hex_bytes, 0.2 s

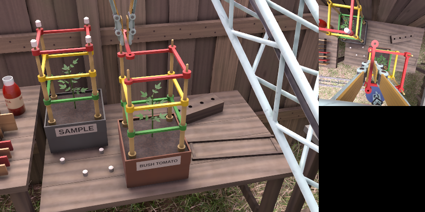R -107 442 1011, 1 100 0, 98 -1 21, 10. Base. Camera 1000, 1 58 81, 100 -1 0

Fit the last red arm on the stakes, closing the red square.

7FB782823800800800FFF800800800
